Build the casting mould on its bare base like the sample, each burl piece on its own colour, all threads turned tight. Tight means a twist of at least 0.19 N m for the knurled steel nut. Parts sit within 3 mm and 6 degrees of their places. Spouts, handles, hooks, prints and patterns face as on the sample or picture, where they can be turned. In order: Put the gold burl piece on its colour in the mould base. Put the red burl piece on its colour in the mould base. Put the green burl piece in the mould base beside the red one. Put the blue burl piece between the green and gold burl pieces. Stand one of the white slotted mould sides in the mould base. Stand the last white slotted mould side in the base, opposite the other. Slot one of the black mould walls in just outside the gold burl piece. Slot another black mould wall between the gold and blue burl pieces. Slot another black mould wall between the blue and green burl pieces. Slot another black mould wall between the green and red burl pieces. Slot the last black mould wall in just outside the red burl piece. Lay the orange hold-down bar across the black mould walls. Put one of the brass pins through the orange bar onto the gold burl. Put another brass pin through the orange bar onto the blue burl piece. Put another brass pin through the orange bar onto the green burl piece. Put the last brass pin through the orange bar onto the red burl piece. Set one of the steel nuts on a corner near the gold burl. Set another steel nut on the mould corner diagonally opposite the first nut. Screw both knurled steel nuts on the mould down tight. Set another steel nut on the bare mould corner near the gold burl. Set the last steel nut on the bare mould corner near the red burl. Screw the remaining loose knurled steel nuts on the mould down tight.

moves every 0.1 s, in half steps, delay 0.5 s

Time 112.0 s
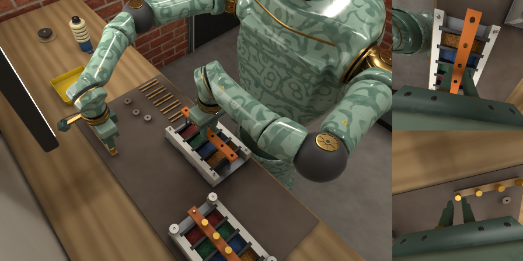C555 R440679360501600499436502577020e463618430 L514674366500600500423500436023e560611312

R502510501 L500518500
L502516501
L502508501
L502502501
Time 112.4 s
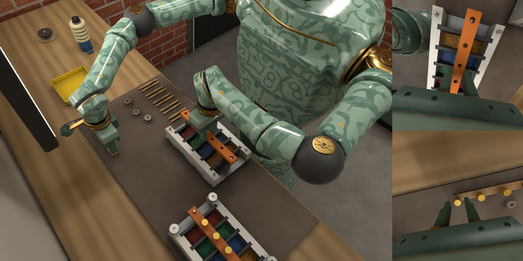C555 R440686361501600499436502577032e464622429 L514678366500600500424500435023e560614312

hold
hold
R500498500500500500481 L502500501500500500513
hold
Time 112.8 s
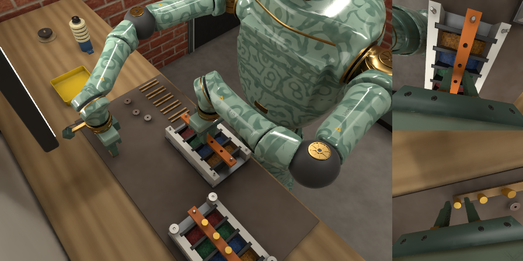C555 R440688361501600499436502577032e464623429 L514682366500600500424500435023e560618312

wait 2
R503494500 L500494500
R503484500500500500495 L500484500
R502466501 L506466492
R504446501 L517450483
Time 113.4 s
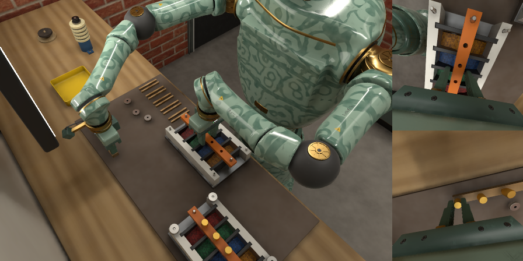C555 R440688361501600499436502577017e464623429 L514682366500600500424500435036e560618312

R523438498 L534450463
R551444496 L553466437
R576460494 L566480422
R593474492 L570486418
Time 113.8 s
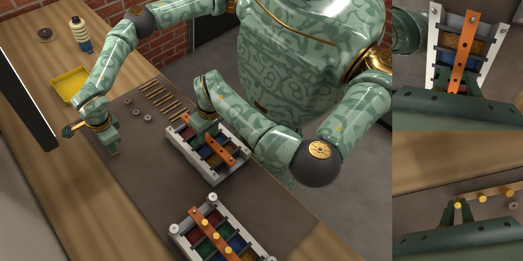C555 R440686361501600499436501577017e464622429 L514680366500600500424500435036e560617312

R604484492 L570486418
R606488493 L571486416
R607490491 L571486416
R607488491 L571488416
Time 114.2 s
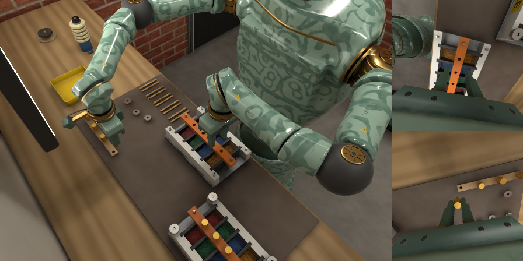C555 R447674360500600499436501577017e463616431 L522671356500600500424500435036e569610305

R607488491503500500500 L571488416
R606488493 L571488416
R607490491500500500500 L566488422
R604488491 L558488431
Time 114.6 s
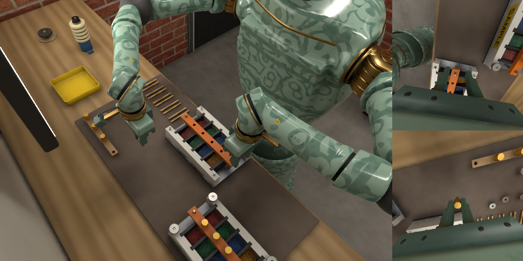C555 R468671358500600499436501577017e462614432 L537668338500600500424500435036e591609295

R603488493 L544492448
R603488493 L528494466
R596492492 L516496482
R579496494 L506498492
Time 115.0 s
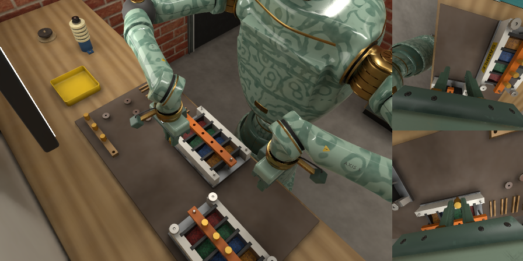C555 R491669357500600500436500577017e465613426 L552666321500600500424500435036e615610291

R559502495
R537508497500500500500
R518512500
R506510500
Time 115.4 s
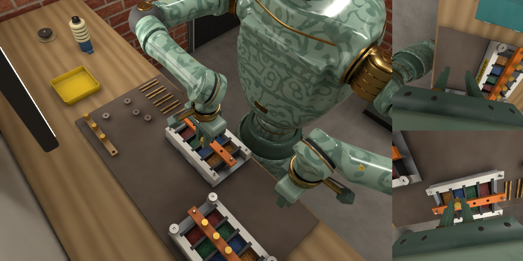C555 R513667355500600500436500577017e471613417 L560664311500600500424500435036e629612293

R502506501
hold
hold
hold
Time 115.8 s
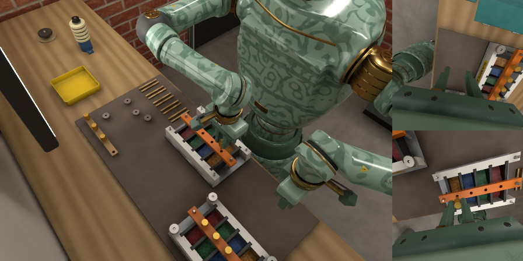C555 R524668354500600500436500577017e476614409 L561664311500600500424500435036e630612293

R500506500
R500512500
R500514500
R500514503
R500516503
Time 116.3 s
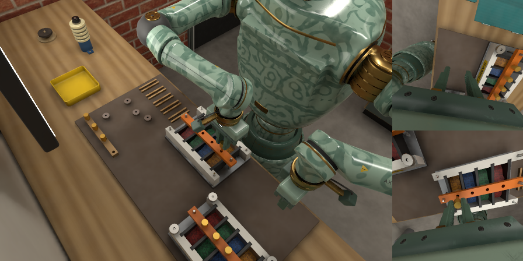C555 R524669354500600500436500577017e477615409 L561664311500600500424500435036e630612293

R500518500
R500518500
R502514501
R502508501
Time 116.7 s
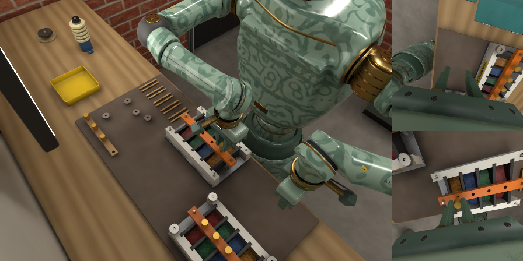C555 R524672354500600500436500577017e477616409 L561664311500600500424500435036e630612293

hold
hold
R500500500501500498513
hold
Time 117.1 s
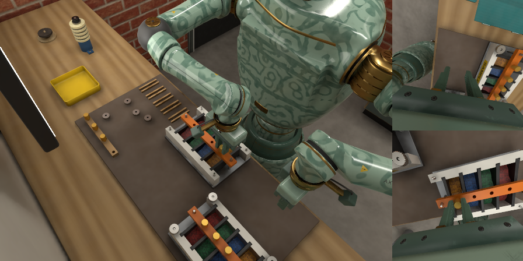C555 R524676354500600500436500577017e477619409 L561664310500600500424500435036e630612293

hold
hold
R502494501
R502484501
R497464503
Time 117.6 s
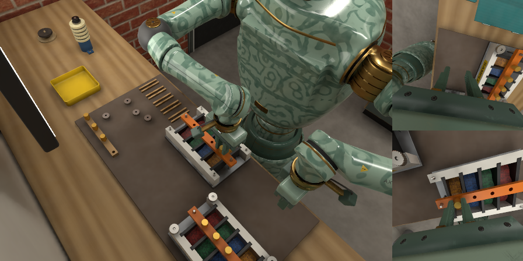C555 R524676354500600500436500577028e477619409 L561664311500600500424500435036e630612293

R490442502
R468446507
R432472515
R404496521
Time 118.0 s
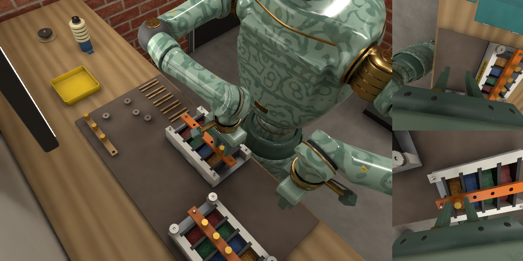C555 R524676354500600501436500577030e477619409 L561664311500600500424500435036e630612293

R392510522
R392516522
R394518520
R393518522
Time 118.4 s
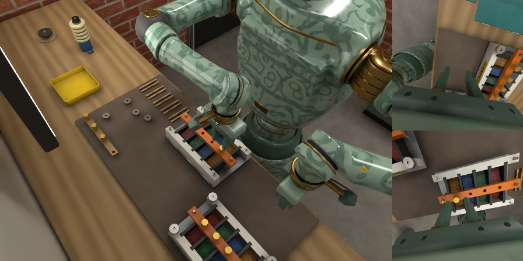C555 R521666355500600500436500577030e475613411 L561664310500600500424500435036e630612293

R392518522
R392518522499500502500
R392518522
R392516522
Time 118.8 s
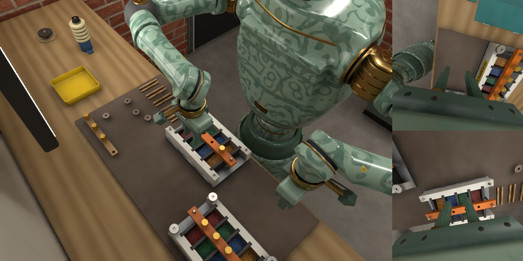C555 R500667359501600500436500577030e467612424 L561664311500600500424500435036e630612293

R392518522
R392518522
R394518520
R399516520499500502500
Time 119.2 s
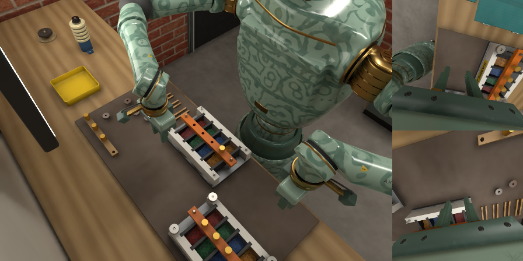C555 R476672363501600500436500577030e462613434 L561664311500600500424500435036e630612293

R412512517
R432508513
R457506508
R479504503
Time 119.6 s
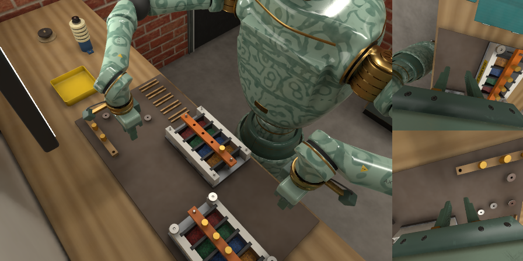C555 R453676367501600500436501577030e460614440 L561664311500600500424500435036e630612293

R492500501
hold
hold
hold
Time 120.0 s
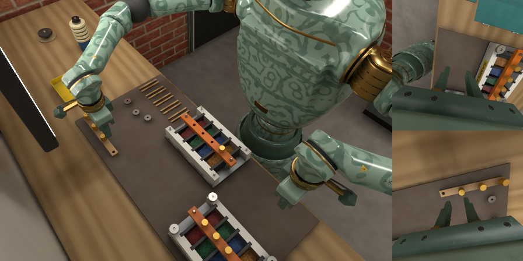C555 R434679371501600499436501577030e460616439 L561664311500600500424500435036e630612293

R502508501500500500503
R502518501
R500528500
R500532500
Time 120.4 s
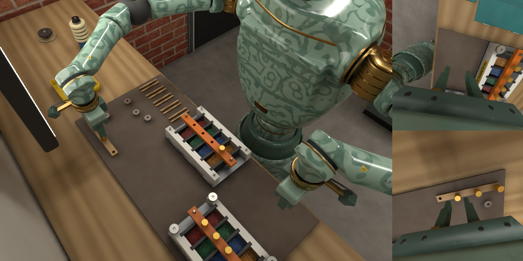C555 R431679371500600499436501577030e460617438 L561664311500600500424500435036e630612293

R502530501
R502522501
hold
R500504500
hold
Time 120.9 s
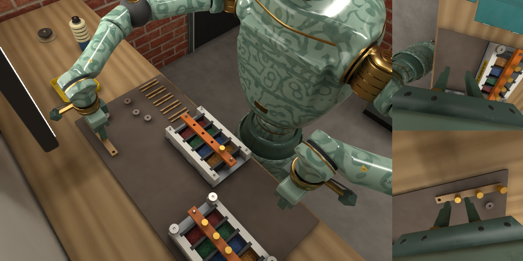C555 R431683371500600499436501577033e460619437 L561664311500600500424500435036e630612293

hold
R502498501500500500480
hold
hold
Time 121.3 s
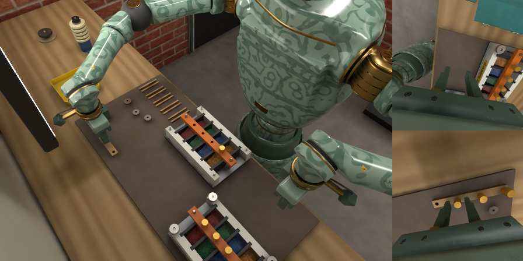C555 R431688371500600499436501577033e461621437 L561664311500600500424500435036e630612293

hold
R500496500500500500495
R500488500
R503476500
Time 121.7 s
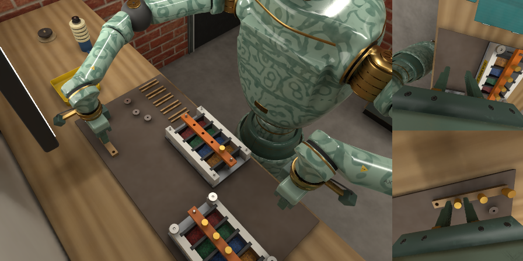C555 R431688371500600499436501577017e461622437 L561664311500600500424500435036e630612293

R504456501
R510440501
R537440497
R566452493
R590468490
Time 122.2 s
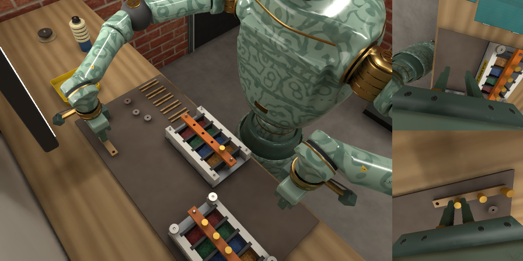C555 R431687371500600499436501577017e461621437 L561664311500600500424500435036e630612293

R603482490e497498513
R607488488
R607488488
R610488488
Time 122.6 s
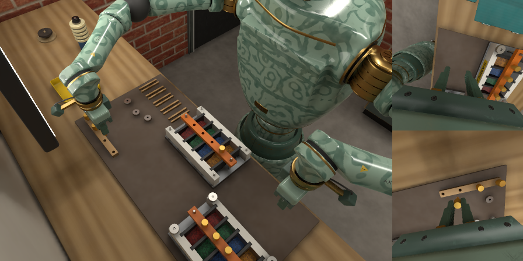C555 R436675370500600499436501577017e460615439 L561664311500600500424500435036e630612293

R610488488
R608488487
R608488487
R610490488
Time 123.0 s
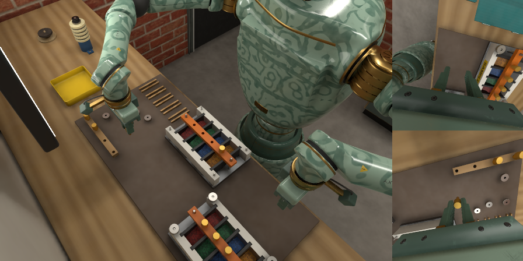C555 R457671368500600499436500577017e459613442 L561664311500600500424500435036e630612293

R607488488
R606488490
R604490489
R590492490
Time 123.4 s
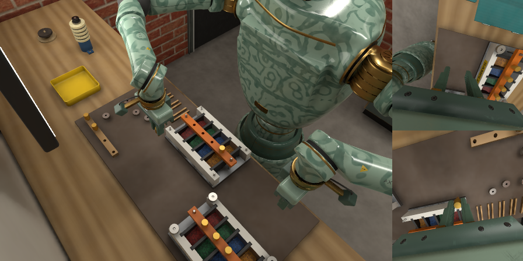C555 R480669366500600499436500577017e460612437 L561664311500600500424500435036e630612293

R573496491
R551506496
R530512499
R513512500
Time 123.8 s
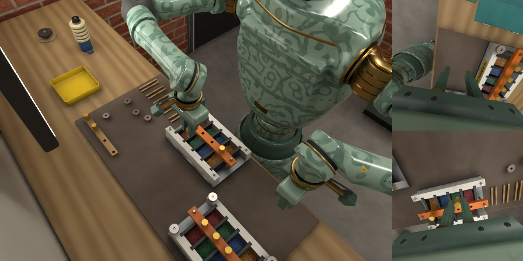C555 R503667364500600500436500577017e464612428 L561664311500600500424500435036e630612293

R503508500
hold
R500500500
hold
